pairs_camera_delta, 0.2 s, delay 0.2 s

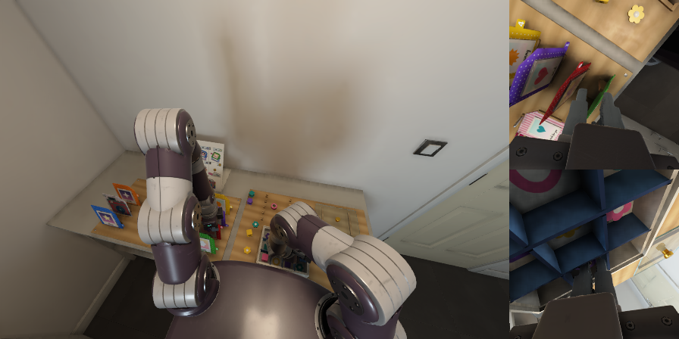R 218 374 784, 62 40 67, 20 -91 36, 8. L -166 234 720, 0 66 75, 15 74 -66, 20. Base. Camera 1711, 0 -67 -74

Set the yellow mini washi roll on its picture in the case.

R: position x=+0 y=-5 z=-5 rotation rx=+0.0 ry=+0.0 rz=+0.1 grip=+1 | L: position x=+0 y=+0 z=+0 | base forward=+0 left=+0 turn_left=+0.0
